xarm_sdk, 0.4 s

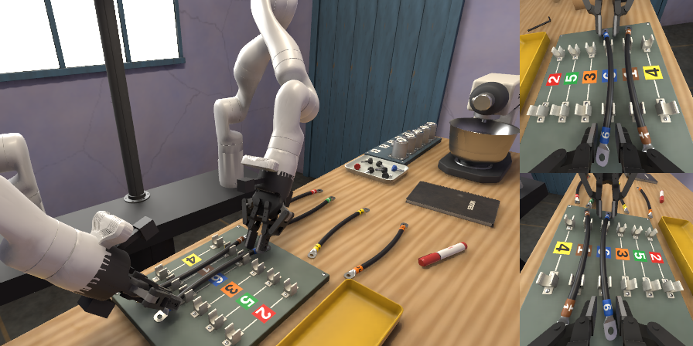R 618 -188 50, 4 65 -76, 98 13 17, 26. L 590 35 51, 19 -53 -83, -98 -13 -14, 24. Camera 1055 -333 469, -71 57 -41, 63 78 0
right.set_servo_cartesian([617.8, -187.7, 49.9, 167.7, -38.8, 105.2])
right.set_gripper_position(257)
left.set_servo_cartesian([589.8, 35.3, 50.6, -170.3, -33.0, -87.6])
left.set_gripper_position(243)

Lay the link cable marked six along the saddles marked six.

right.set_servo_cartesian([617.1, -188.5, 54.8, 167.7, -38.8, 105.2])
left.set_servo_cartesian([588.9, 34.4, 55.3, -170.3, -32.9, -87.6])
left.set_gripper_position(257)
